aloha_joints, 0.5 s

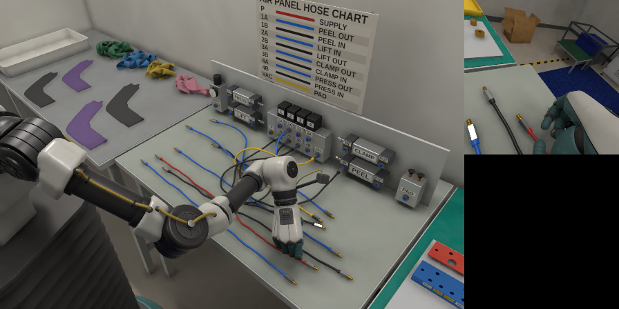R joints 6 52 73 25 -113 156, 258 -672 37, 4 -22 -97, -98 -20 0, 7, tips 18 32 106, 18 63 108, 6 44 74, -10 41 66, -21 39 59. Torso joints 359. Base. Camera -336 -771 854, 71 32 -63, 36 -93 -7
[0.108, 0.910, 1.277, 0.440, -1.964, 2.716, 0.07, 0.018, 0.032, 0.106, 0.018, 0.063, 0.108, 0.006, 0.044, 0.074, -0.010, 0.041, 0.066, -0.021, 0.039, 0.059, 0.359, 0.000, 0.000, 0.000]

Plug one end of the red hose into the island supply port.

[0.162, 0.896, 1.155, 0.456, -1.960, 2.742, 0.07, 0.018, 0.031, 0.106, 0.017, 0.063, 0.108, 0.006, 0.044, 0.074, -0.010, 0.041, 0.065, -0.021, 0.039, 0.059, 0.359, 0.000, 0.000, 0.000]
